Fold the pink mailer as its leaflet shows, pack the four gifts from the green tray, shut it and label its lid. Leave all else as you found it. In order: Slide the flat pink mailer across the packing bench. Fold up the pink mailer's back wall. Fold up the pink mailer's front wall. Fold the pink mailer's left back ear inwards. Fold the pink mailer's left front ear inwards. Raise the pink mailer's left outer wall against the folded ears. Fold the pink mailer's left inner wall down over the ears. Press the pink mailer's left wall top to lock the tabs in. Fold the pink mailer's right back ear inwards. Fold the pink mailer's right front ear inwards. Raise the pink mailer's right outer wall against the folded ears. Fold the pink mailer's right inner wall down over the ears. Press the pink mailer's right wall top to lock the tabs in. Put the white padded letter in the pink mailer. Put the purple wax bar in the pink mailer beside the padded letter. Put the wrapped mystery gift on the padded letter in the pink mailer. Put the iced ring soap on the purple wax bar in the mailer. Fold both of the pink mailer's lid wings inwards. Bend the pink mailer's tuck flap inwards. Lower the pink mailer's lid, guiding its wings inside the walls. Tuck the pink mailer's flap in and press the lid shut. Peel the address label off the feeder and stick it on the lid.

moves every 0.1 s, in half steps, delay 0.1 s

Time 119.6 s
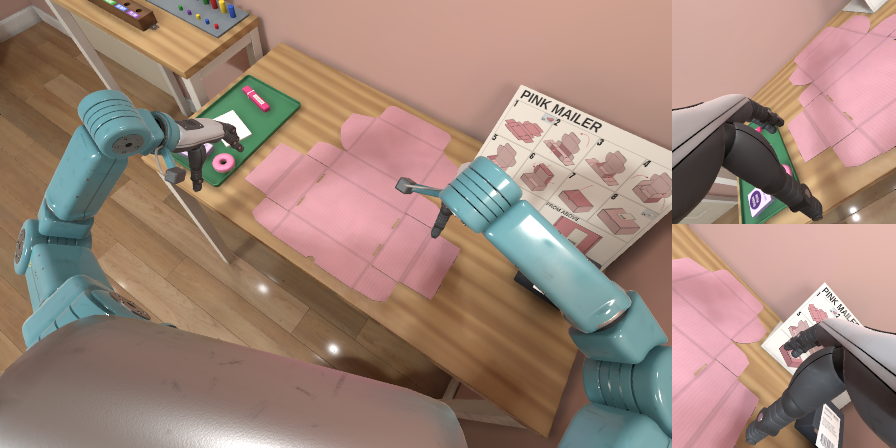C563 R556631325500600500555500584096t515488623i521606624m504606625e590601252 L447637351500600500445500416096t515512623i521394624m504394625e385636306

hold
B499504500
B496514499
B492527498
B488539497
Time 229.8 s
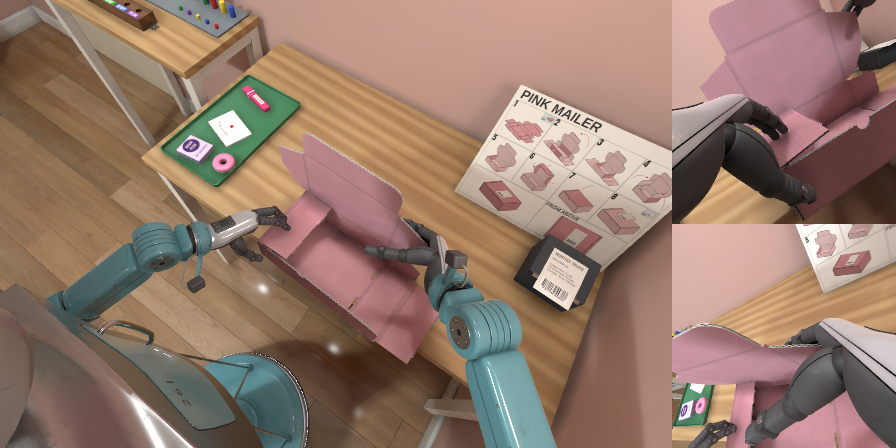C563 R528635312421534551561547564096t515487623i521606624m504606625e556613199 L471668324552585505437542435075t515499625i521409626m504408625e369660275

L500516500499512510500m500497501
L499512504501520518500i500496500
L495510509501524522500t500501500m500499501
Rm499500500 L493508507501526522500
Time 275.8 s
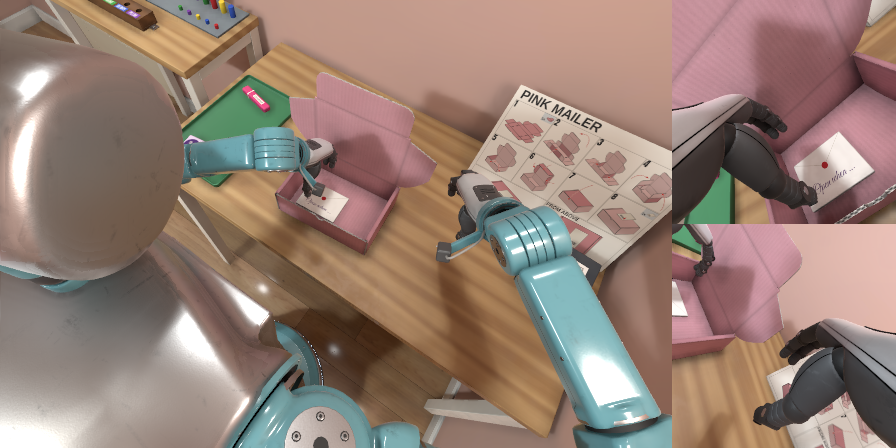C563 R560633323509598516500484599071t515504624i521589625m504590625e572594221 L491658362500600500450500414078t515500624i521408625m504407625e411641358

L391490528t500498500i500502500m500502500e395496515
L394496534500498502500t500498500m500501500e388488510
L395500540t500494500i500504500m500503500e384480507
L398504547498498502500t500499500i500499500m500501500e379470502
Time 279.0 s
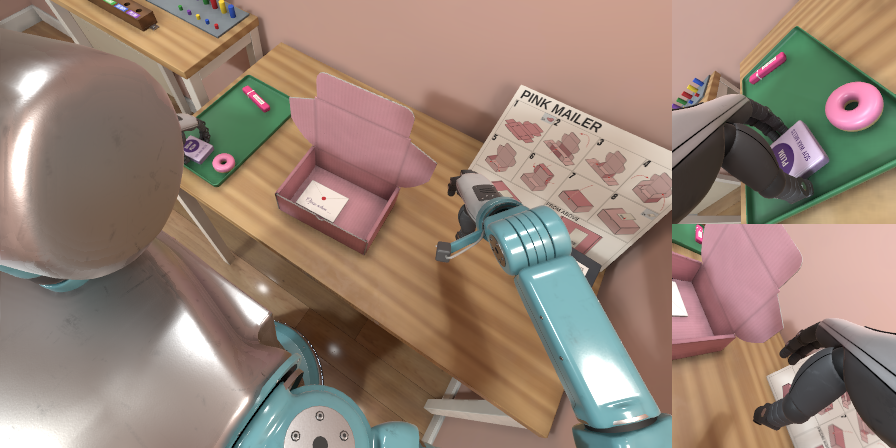C563 R560633323509598515500484599071t515504624i521589625m504590625e572594221 L412682398500600500454500411061t515490625i521415625m504414625e340601351

Lt500502500i500499500m500504500
Lt500499500i500501500m500501500
Lt500494500i500504500m500501500
Lt500488499i500507499m500502499
L500496500
L500478500t501489499i500507500m500504500
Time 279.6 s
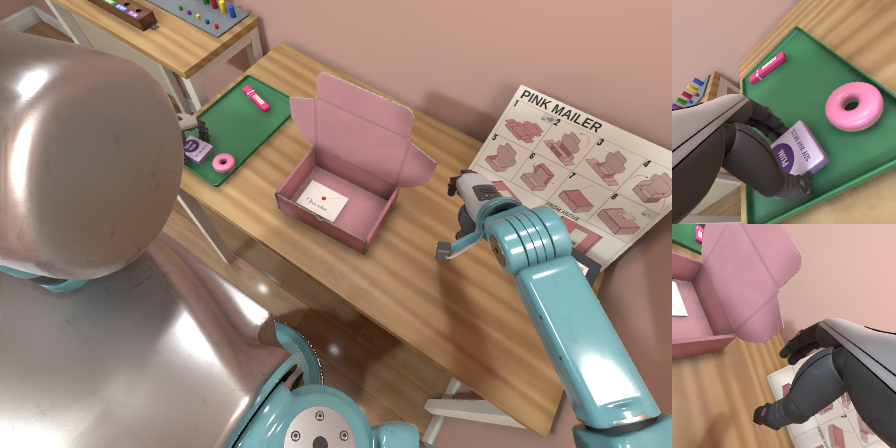C563 R560633323509598515500484599071t515504624i521589625m504590625e572594221 L412682398500600500454500411058t515489625i521416625m504415626e340601351

L502458500m500504500
L502448500
L500450500
L500468500
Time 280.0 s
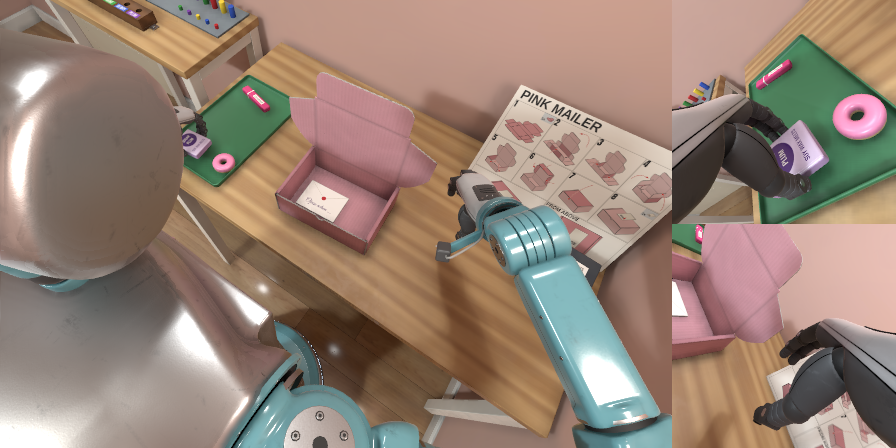C563 R560632323509598515500484599071t515504624i521589625m504590625e572594221 L412673398499600500454500411058t515488625i521416626m504415626e340590353

hold
hold
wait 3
L498500502
hold
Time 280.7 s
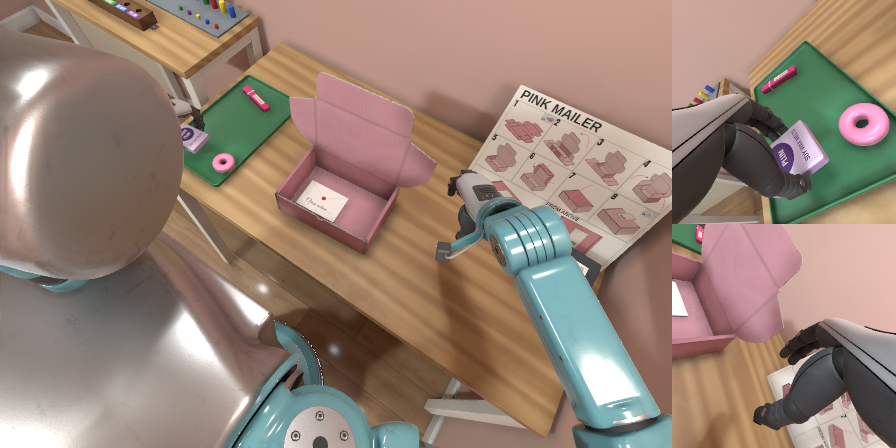C563 R560633323509598515500484599071t515504624i521589625m504590625e572594221 L412671398500600500454500411058t515488625i521416626m504415626e340588354

hold
hold
L509460495
L524426486
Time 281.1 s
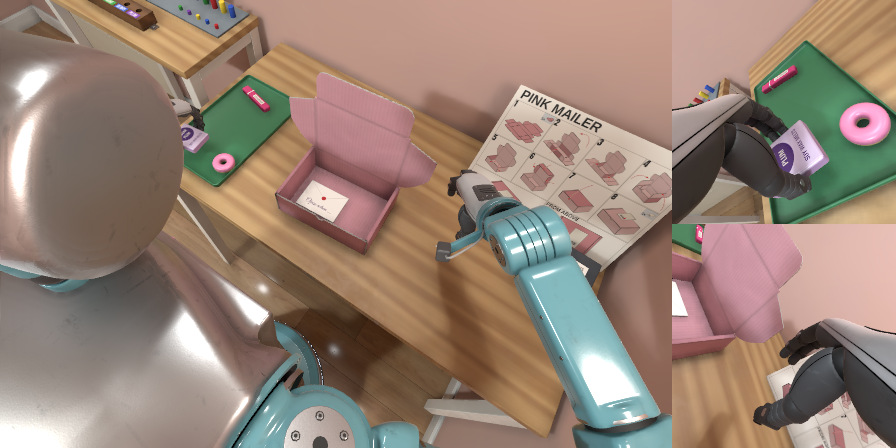C563 R560633323509598515500485599071t515504624i521589625m504590625e572594221 L412668398500600500454500411058t515489625i521416626m504415626e341585354

L550434472
L569468460e497630492
L580488454
L592492452500504498500
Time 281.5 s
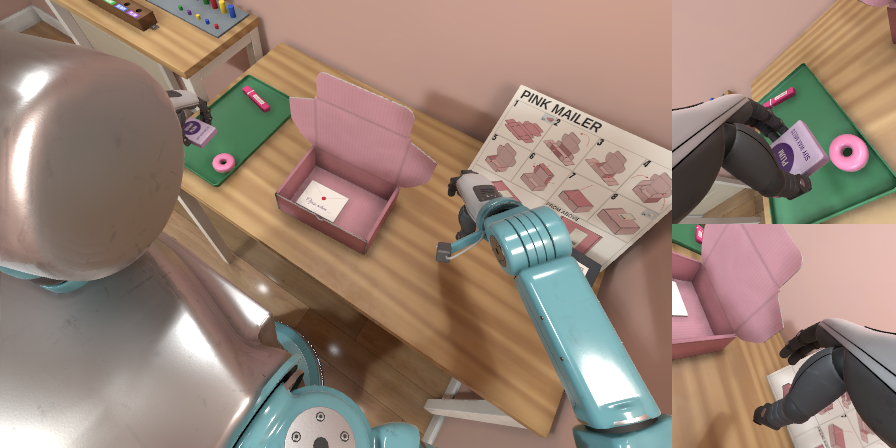C563 R560632323509598515500484599071t515504624i521589625m504590625e572594221 L426659391500600500454500411058t515489625i521416626m504415626e343604353

L596494449
L596494449500502500500
L595492448500502500500
L593492446500502500500
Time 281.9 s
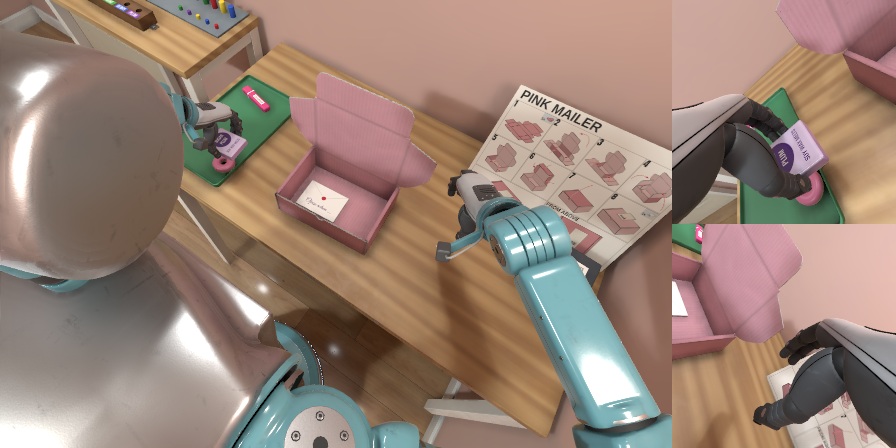C563 R560632323509598515500485599071t515504624i521589625m504590625e572594221 L446657380500600500452500412058t515489625i521416626m504415626e364630357

L591492444500502500500
L591494446500502500500
L593494448e618528505
L594496452500502500500
